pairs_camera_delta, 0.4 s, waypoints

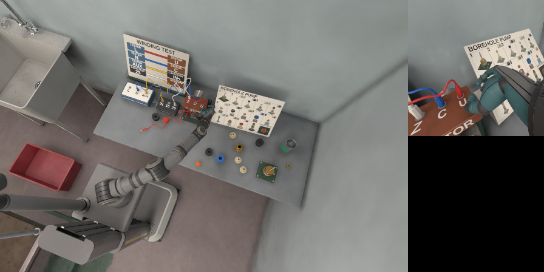R 11 -174 1368, -32 -58 75, 92 -38 9, 14, tips 14 21 90, 14 58 91, 6 36 62. Base. Camera 1416, 2 -31 -95

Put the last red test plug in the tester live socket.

position x=-60 y=+20 z=-43 rotation rx=-1.0 ry=-1.9 rz=-17.4 grip=+1 thumb thumb_x=+0 thumb_y=+0 thumb_z=+0 index index_x=+0 index_y=+0 index_z=+0 middle middle_x=+0 middle_y=+0 middle_z=+0 | base forward=+0 left=+0 turn_left=+0.0
